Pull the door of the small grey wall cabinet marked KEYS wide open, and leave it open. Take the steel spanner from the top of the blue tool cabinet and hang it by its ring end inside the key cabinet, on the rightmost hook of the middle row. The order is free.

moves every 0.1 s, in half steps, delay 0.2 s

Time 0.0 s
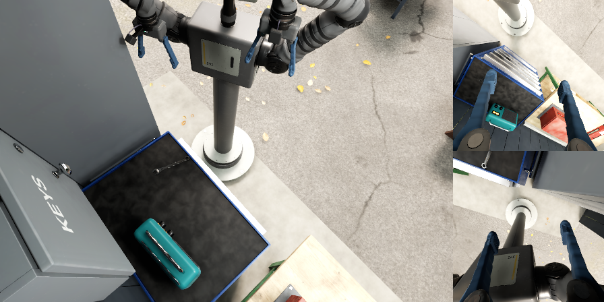C564 R444690433500600500406500535124e390641496 L540655396500600500594500466124e602631434

hold
L513504502500504500500
L536512502498512499497
L570524504495522497500
L602536507494530495497
L626546509492538494500
L641552511490544493497
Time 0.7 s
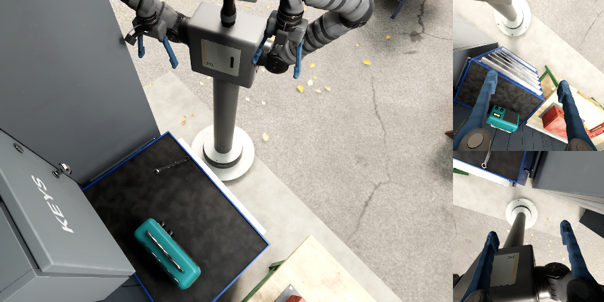C564 R444690433500600500406500535124e390642496 L549658396501600498590498456119e610634437

L646558509485548492500
L648562507483550492495e603578587
L644568501477554494500e598590600
L640574494469556494493e601614595
L613574488465552500500
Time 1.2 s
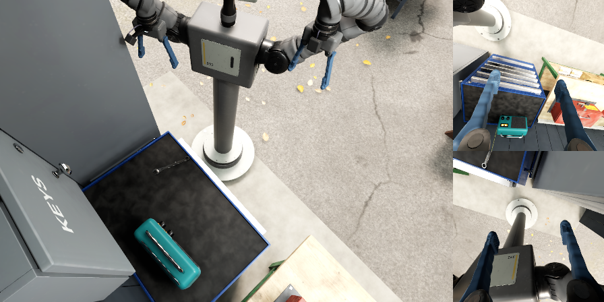C564 R444690433500600500406500535124e390642496 L580671398502599486569488428111e633650453

L577568477461546503500
L543560471462540507493
L506548463464534511500
L472536456463530517500e534628444
L444530450464526521495e520608442
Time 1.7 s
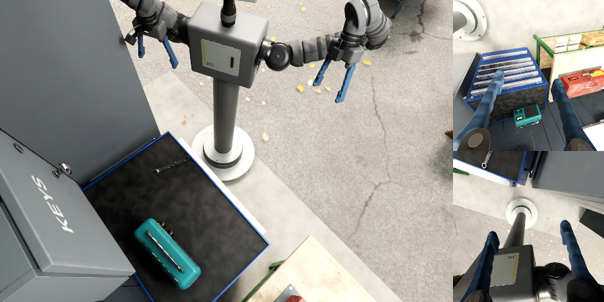C564 R444690434500600500406500535124e390642496 L596686392486590458541467415097e652682457

L413520444466524525500e508590435
L385510436465524529496
L361500432467522530500
L349490432469522530497
L345484435472520527500
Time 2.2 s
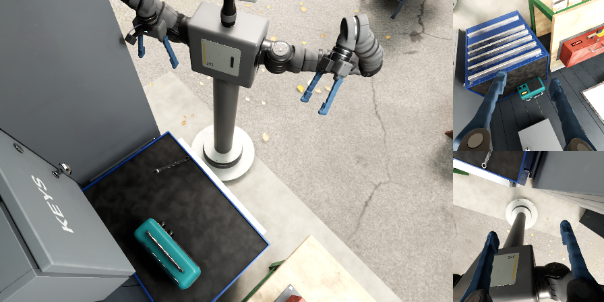C564 R444690433500600500406500535124e390641496 L574689379462572442534453419085e653701442

L348478436474518524497
L348474436475516522500
L350470438474514518497
L350466438475514516500
L350464438475514514500e401506371
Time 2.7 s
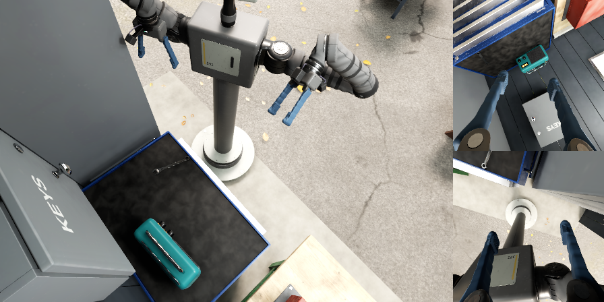C564 R444690434500600500406500534124e390641496 L545685367445555437533444424079e643704415

L352460437474514512500
L354458437474514510495
L357456438473514508500
L357456438472512504500
L359454437470512503500
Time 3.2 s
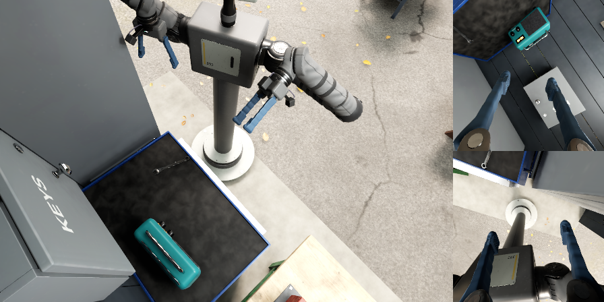C564 R444690433500600500406500534124e390641496 L513677354435538435529433431074e620705389

L358450435469510501495
L360450435468510499500
L362446434467510495500
L364444434465510494500e385478465
L365442431464508492496
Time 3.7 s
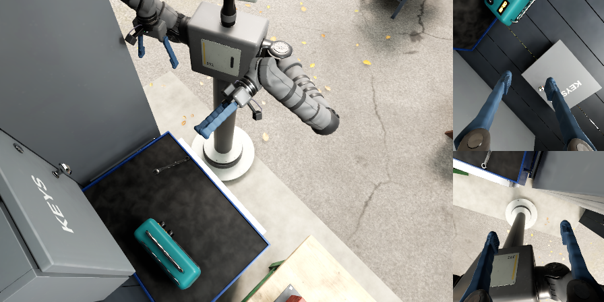C564 R444690433500600500406500535124e390641496 L479665340429523434522418447069e593702376

L367440431462508490500
L369438430461506487500
L371436430458506485500
L373434429458506483496
L380436431459504481500
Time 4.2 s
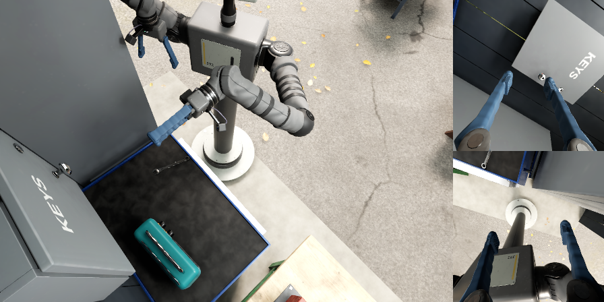C564 R444690433500600500406500535124e390641495 L450651326426511434511405471061e567695372

L391438434461504480500e392450521
L413448446466502483500
L438460458473500487500
L464478471
L486490481
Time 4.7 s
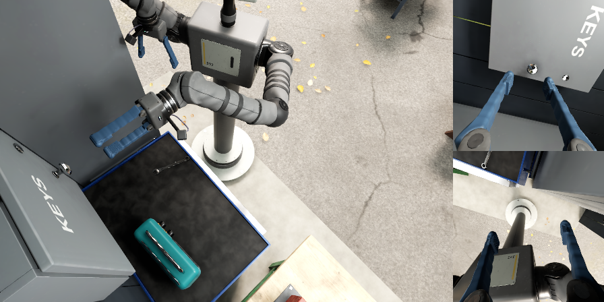C564 R444690433500600500406500535124e390641496 L430641316425505434499400494061e545685376

L499496490498500499500
L505498494498500501500
hold
hold
L484504482499500502496
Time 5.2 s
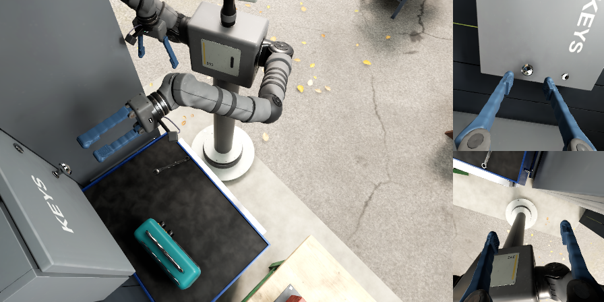C564 R444690434500600500406500535124e390641496 L428639314425503434497400498061e542684377

L466506464495498506491
L444510444494498508500
L433508434492498509500
L439506441
L454504455497500505500
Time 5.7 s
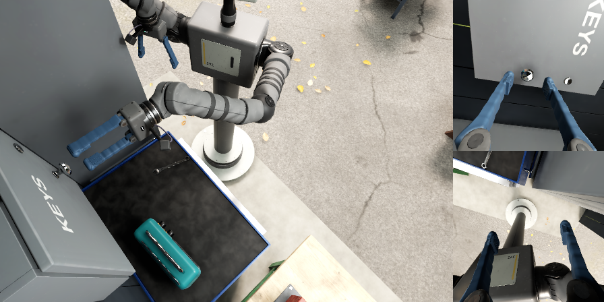C564 R444690433500600500406500535124e390641496 L420640306425499433501400501052e532686380

L474502474
hold
hold
L498498501500498500460
L498498501500498500460
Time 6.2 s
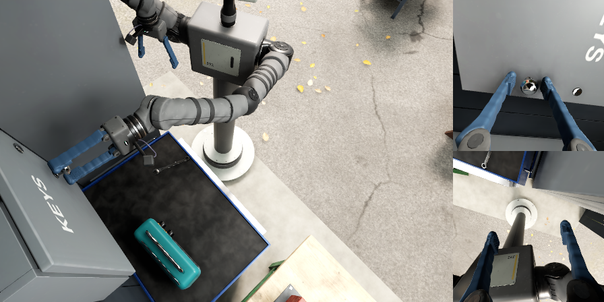C564 R444690433500600500406500534124e390641496 L414641300425497433503400502052e523684385

L498500501500500500460
L500500500
L502500499500500500464
hold
L504502501
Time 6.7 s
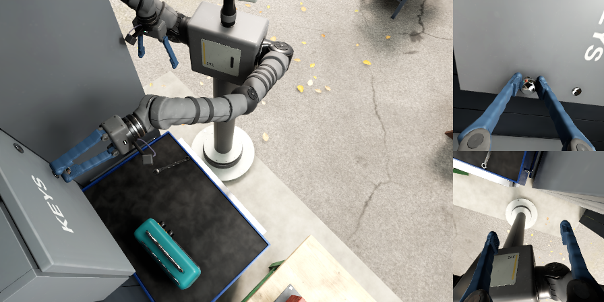C564 R444690433500600500406500535124e390641496 L414640300426496433503400502028e522683385

L517504509503502497500
L535504521505504494500
L567504537509506489500
L595506545514506483500
L617506545517508480500
L630506539515510481500e636484473
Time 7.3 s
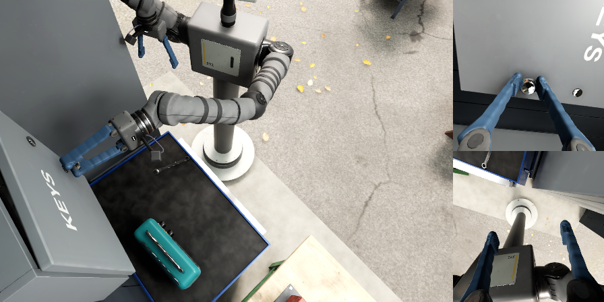C564 R444690434500600500406500535124e390642496 L424640307423504436497400498028e534685379

L639506526514510483500
L643506512513510486500
L647506496513506486500
L649506481511504488500
L648504463507502494500
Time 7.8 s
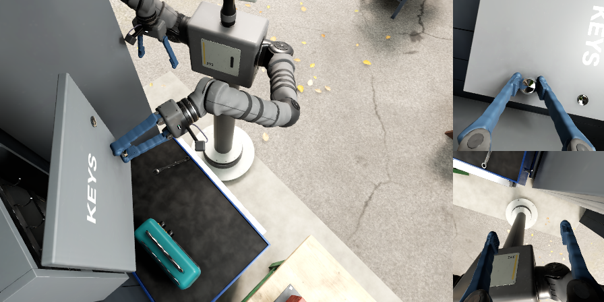C564 R444690434500600500406500535124e390642496 L449641313417514446488401493030e562686374

L645504449503502497500
L640504432502498501500
L635504419499498504500
L628502404496496509500
L616502393494498514500
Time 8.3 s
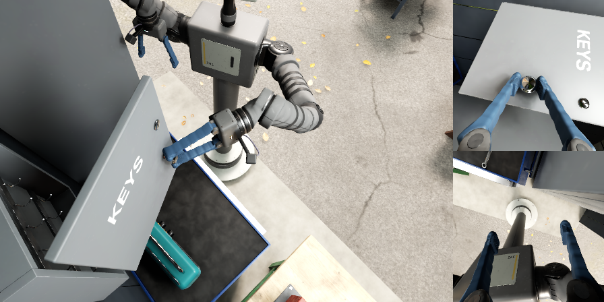C564 R444690434500600500406500534124e390642495 L482641306412512455489401494031e582692374

L598502388491502519500
L579500393488506522500
L561500403490506522500
L545500420491504517500
L531500435494504514500
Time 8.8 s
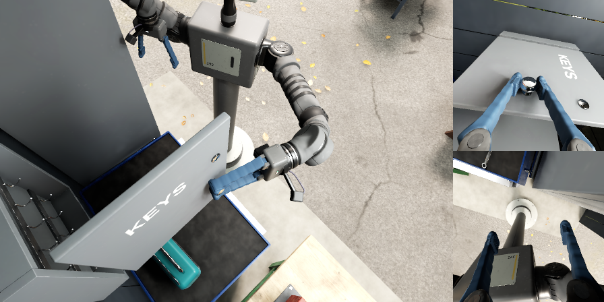C564 R444690434500600500406500535124e390642496 L502640286409497458503400501028e584696374

L522500446495502512528
L512502463498500509500
L503502480
hold
hold
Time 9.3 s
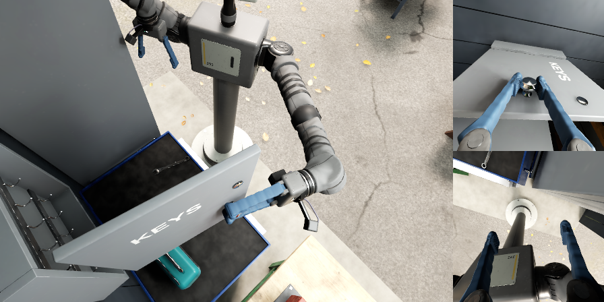C564 R444690434500600500406500535124e390641496 L506640278409490460509400504038e577692373

hold
hold
hold
hold
L523504506498500501500
L550510513499498502500
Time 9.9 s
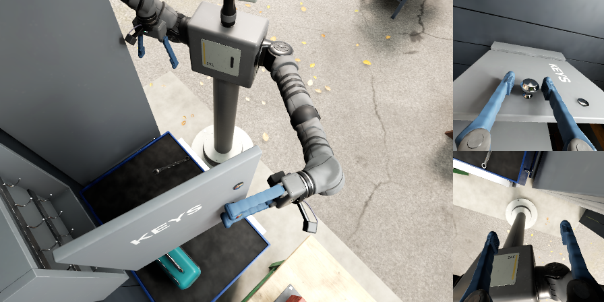C564 R444690433500600500406500534124e390641496 L506640277409490459510401504056e577693373

L585528525501492504500
L601550539507488504494
L588582559519486501500
L560608578530488497489
L521626592544490493500
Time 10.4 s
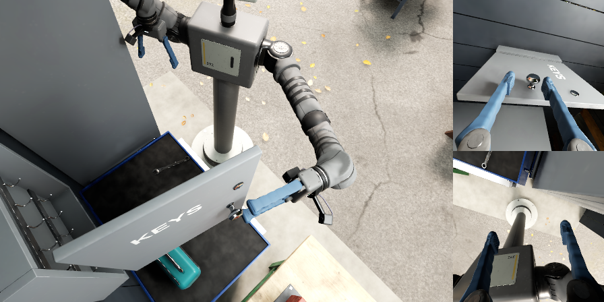C564 R444690433500600500406500534124e390642496 L523650285413491451511401498054e596707376

L491634596551492489494e601544560
L464636598559492487500
L449634596560492484496
L438630593562490484500
L431626591561488482497
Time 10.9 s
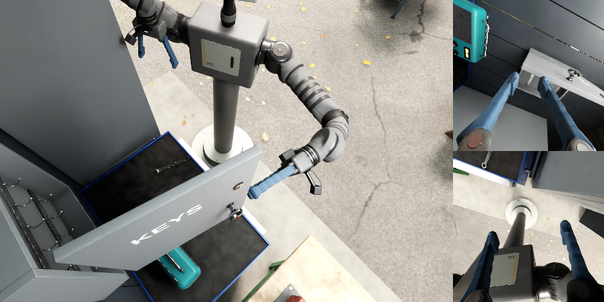C564 R444690434500600500406500535124e390642496 L521675303417515446506406466036e618717388

L425622591563486481500
L420620590563484479500
L418616589563482479500
L413616588562480478500
L411614587562478476500
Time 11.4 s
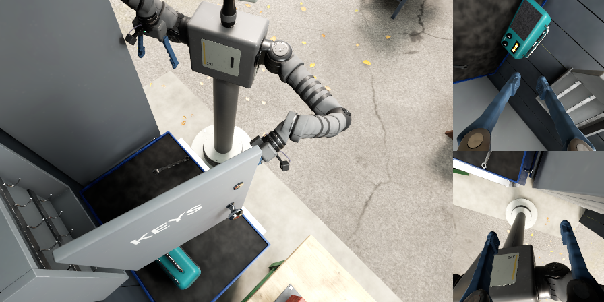C564 R444690433500600500406500535124e390641496 L503704324428552454501434425033e615714386

L408612585561476474500
L406608584558474470500
L403608583556470469500
L401606581552468466500
L398604580551464462500
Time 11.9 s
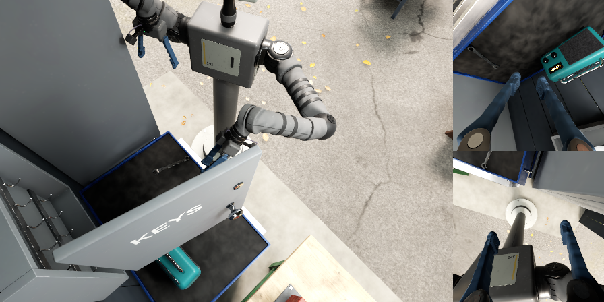C564 R444690433500600500406500535124e390641496 L485726341447579469506467406033e594710375

L395600577548462459500
L395598575543460456500
L399592567537462456500
L407582559531464457500
L426562545523470464500
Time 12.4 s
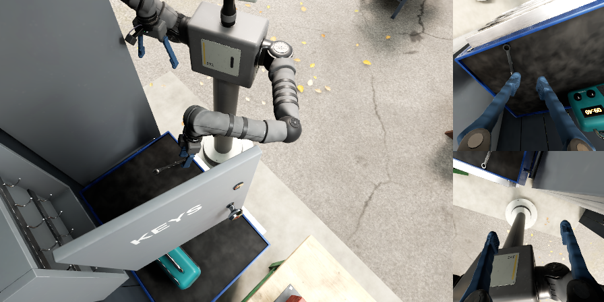C564 R444690433500600500406500535124e390641495 L461749358484598492531497405033e556705371

L446544530515478473500
L470524517
L487510506502494493500
L496502501
hold
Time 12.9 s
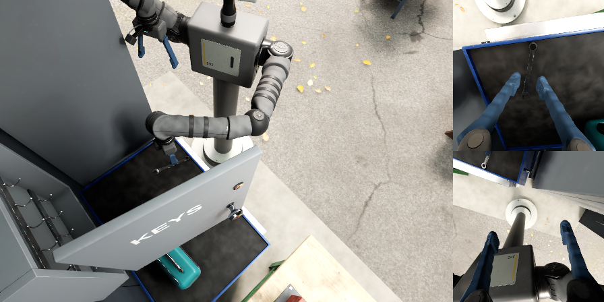C564 R444690433500600500406500535124e390641496 L452757364500600500543500410033e534704376

hold
hold
L499524498501500502497
L497548497
L497570497
L497574497
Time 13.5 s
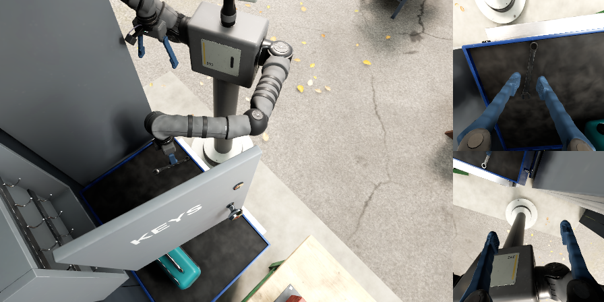C564 R444690434500600500406500535124e390641496 L452758364500600500543500410033e534706376

L498562499
L499548498
L500534500
L500526500
L500518500
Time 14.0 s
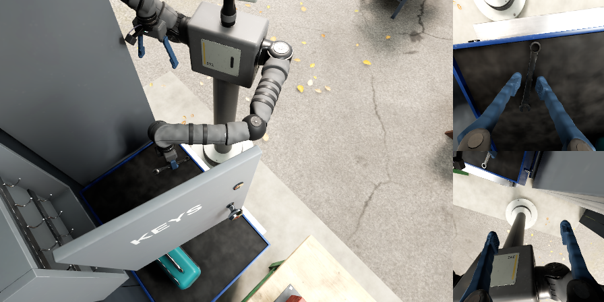C564 R444690433500600500406500535124e390641496 L451772363500600500543500410030e534714376

hold
L500512500500498500490
L500512500500498500490
L500512500500498500490
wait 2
L500510500500500500490
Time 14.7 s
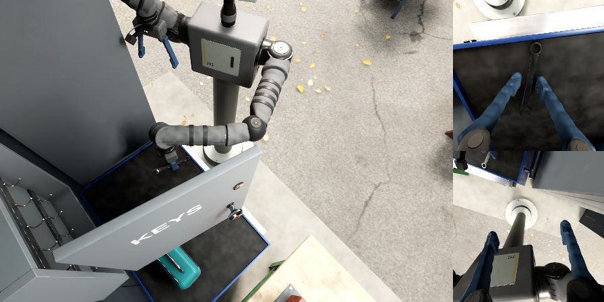C564 R444690434500600500406500535124e390641496 L451773363499600500543500410029e534714376

L500510500500500500490
L500508500500500500486
hold
hold
hold
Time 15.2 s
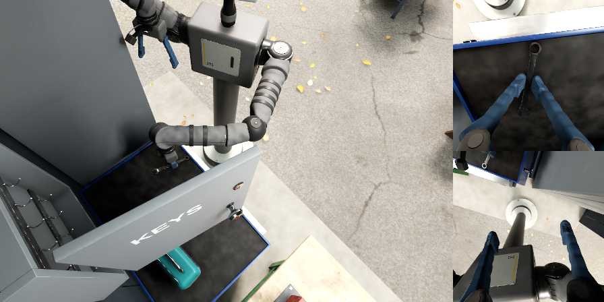C564 R444690434500600500406500535124e390641496 L451774363500600500543500410011e534715376

hold
L500484500
L500464500500506500500
L499452498500524500500
L502458499500546500500
L502474499500562500500
L502488499500570500500
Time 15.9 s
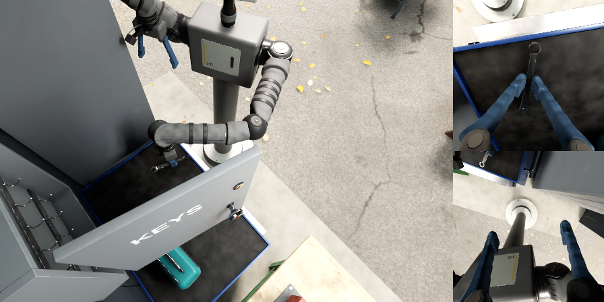C564 R444690434500600500406500535124e390641496 L452768363500600500533500405011e534710376

L502496499500572500500
L501500498500572500500
L501500498500572500500
L502500499500572500500
L502500499500574500500
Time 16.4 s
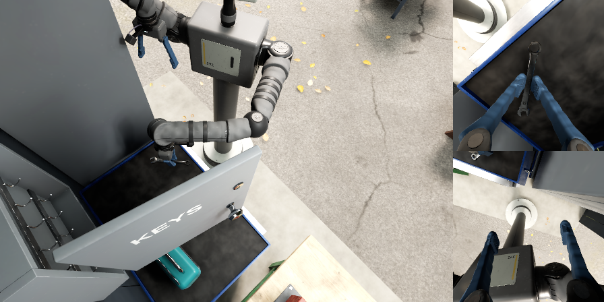C564 R444690433500600500406500535124e390641496 L452766363500600500480500402011e534706376

L504500499500574500500
L504498499500574500500
L504500499501572502500
L502500499502572501500
L501500498502572501500
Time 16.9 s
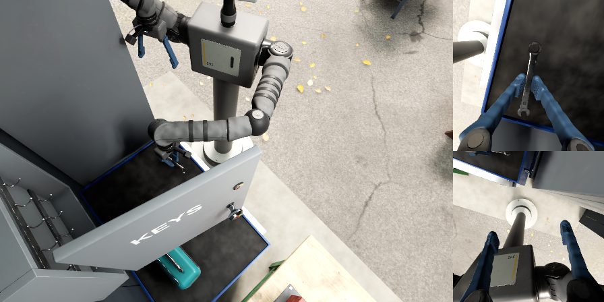C564 R444690434500600500406500535124e390641496 L453766363499600501428500430011e535703376

L502500499502574501500
L502500499502574501500
L502500499504574501500
L502500499504572499500
L502500499504572499500
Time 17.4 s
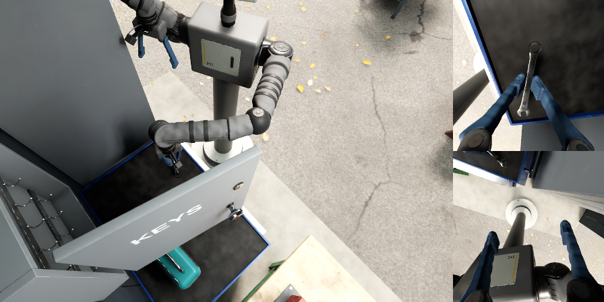C564 R444690433500600500406500535124e390641496 L453767362500600503403501478011e535700376

L502498499504572501500
L502500499504574501500
L502502499504572501500
L502512499502562501500
L502520499502548501500
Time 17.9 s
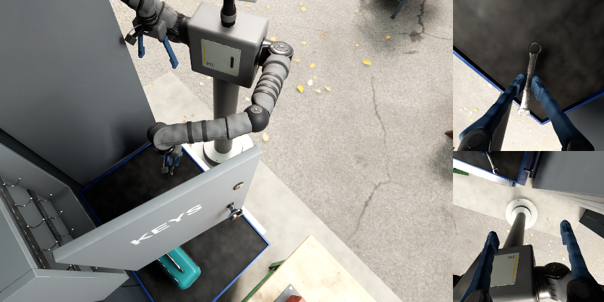C564 R444690433500600500406500535124e390641496 L453767362502600506403501526011e534698377

L502528499502530501500
L500530500502516499519
L500522500
L500512500
hold
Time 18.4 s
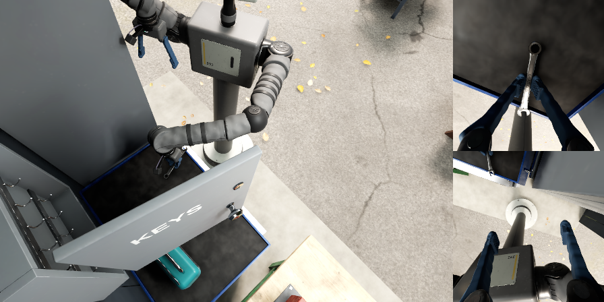C564 R444690433500600500406500535124e390641496 L454772362503600507412500548011e533700377

hold
hold
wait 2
L501498504493500504500
L505496509484498509500
L509494516473498514500e556500484
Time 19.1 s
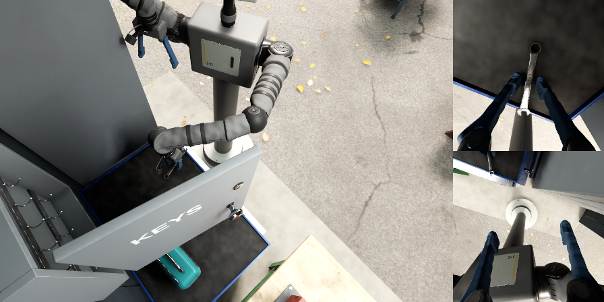C564 R444690433500600500406500535124e390641496 L454772362503600506412500548030e533700377

L513494521466500518500
L514494525460500520500
L514496527457500523497
L514498527459500523500
L512502526463500521500
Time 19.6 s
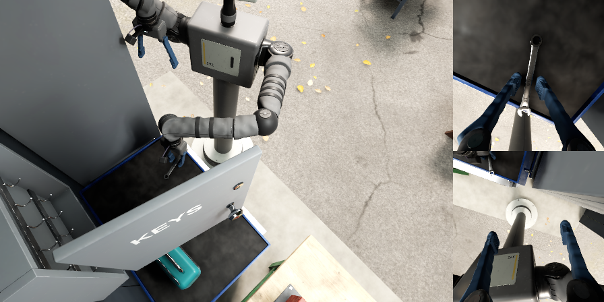C564 R444690433500600500406500535124e390641496 L456771366492598484412500547030e546699373

L511502522470500517500
L507502517478500511500
L505502509487500506500
hold
hold
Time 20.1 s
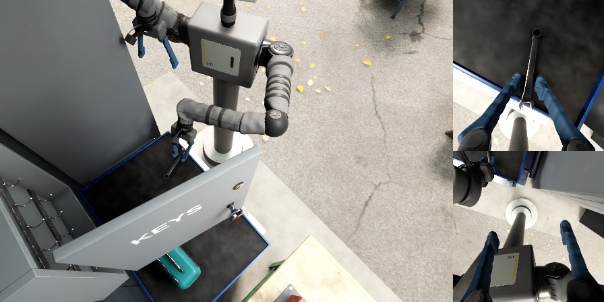C564 R444690434500600500406500535124e390641496 L458771371479589461412500547027e551698372

L500500500500500500473
hold
hold
hold
hold
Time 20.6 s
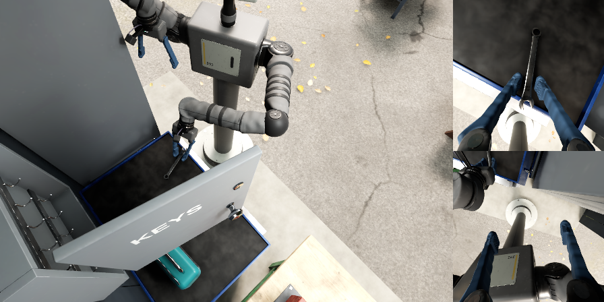C564 R444690434500600500406500535124e390641496 L458771371478589459412500547014e551698372

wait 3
L506480492499506502500
L515458481493512506500
L528434461485524513500
L537422443477536519500
L540418432472544527500
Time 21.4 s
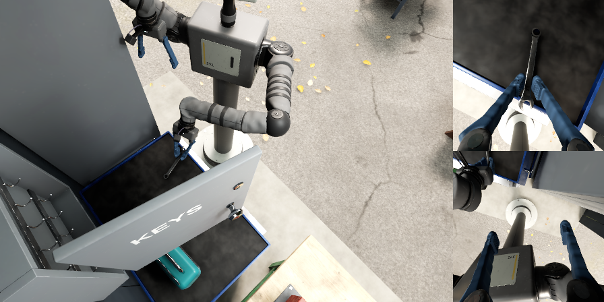C564 R444690433500600500406500535124e390641496 L460767369475587459414499551014e557696372

L537416427470546534500
L527416429471546538500
L520412432471544542500
L509410433472542546500
L502406435475540549500e604548536
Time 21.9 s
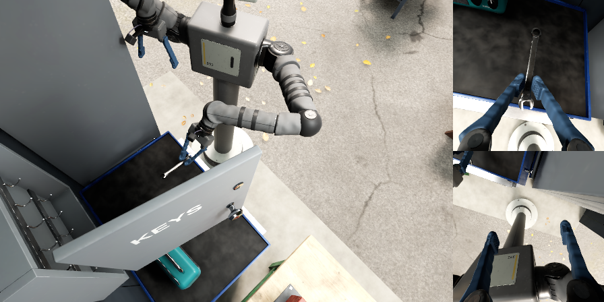C564 R444690434500600500406500535124e390642496 L467750355443570456435495576014e589701375

L492400438476538553500e576540530
L483394441478536554500
L476396447482528551500
L469402453485522548500
L465406458486516546500e481472493
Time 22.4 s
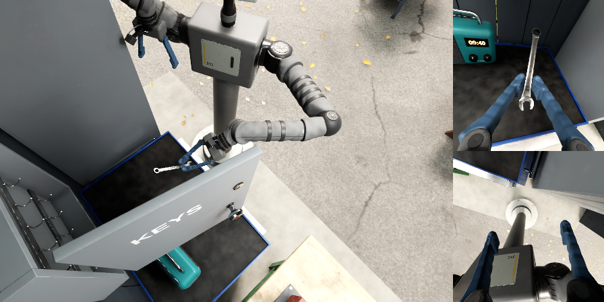C564 R444690433500600500406500535124e390641496 L465727340411533469464490593014e604708380

L454398457486512546500e459426487
L444384452485508548500e441420482
L433370451485504548500
L425364449484498546500
L418364449483490542500e405546467
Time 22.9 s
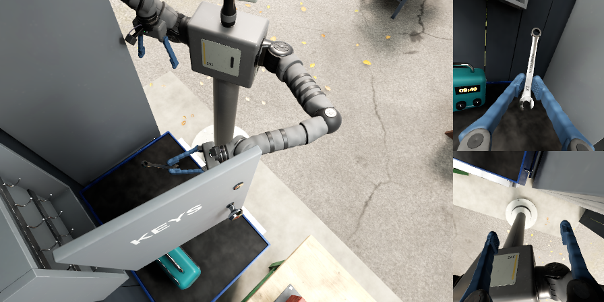C564 R444690434500600500406500535124e390641496 L454705331403498476477490597014e595697377

L414366448484482536500e393534471
L409370447484474530500e384488480
L409372445485468521500
L407378440489460512500
L409382433490454503500
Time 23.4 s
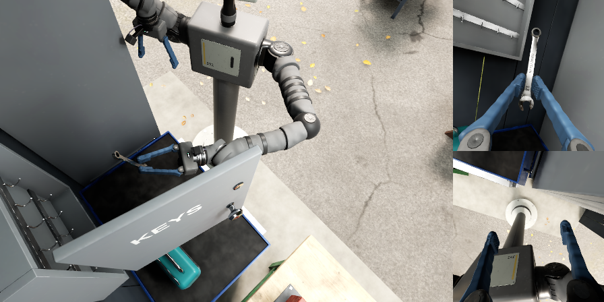C564 R444690433500600500406500534124e390641496 L436676320410471467467495594013e572699372

L413394425494452495500
L422410421499454488500
L435434429502464487500
L450458444504476491500
L466480464
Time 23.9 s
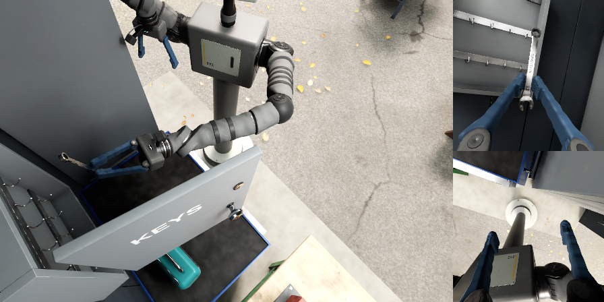C564 R444690433500600500406500535124e390641495 L419656306422470445442499582013e543676380

hold
L494500493501498498500
hold
hold
hold
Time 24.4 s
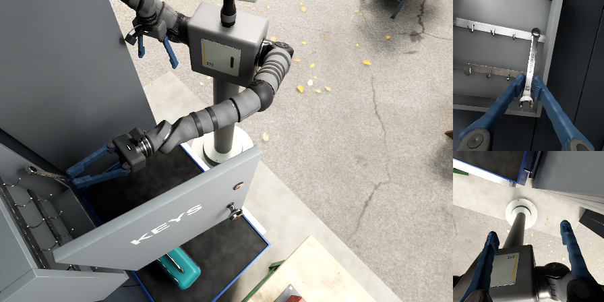C564 R444690434500600500406500534124e390641496 L414652300426473438436500577014e534674383

L490502495501500502500
L480502487
L474504483
L478506483501500502500
L485506486
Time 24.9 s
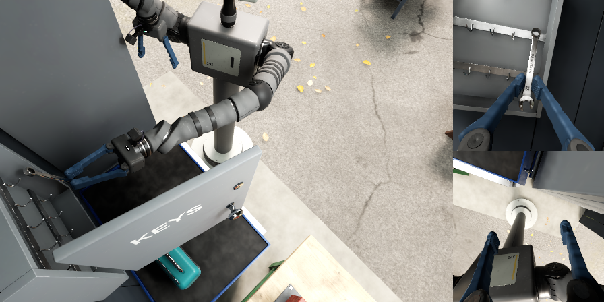C564 R444690433500600500406500535124e390641496 L412653299426473438436500577014e529677384

L486508487
L488508489
L489508491
L491510492
L494512493
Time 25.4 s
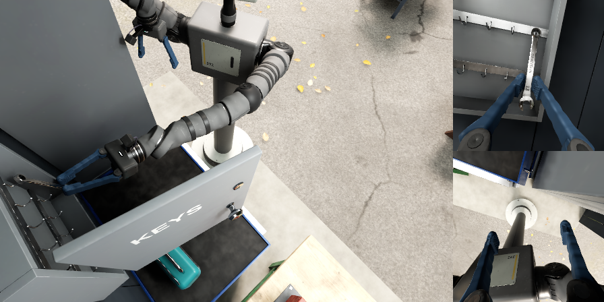C564 R444690433500600500406500535124e390641496 L408654296426473438436499577014e523682385

hold
L498506499
hold
hold
hold
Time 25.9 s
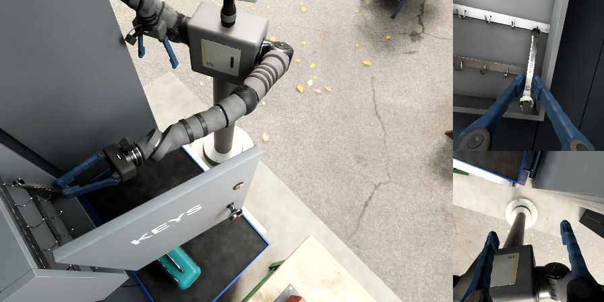C564 R444690433500600500406500535124e390641496 L407656295426473438436499577014e522684385

L500498500500500500516
hold
hold
hold
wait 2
L507502508
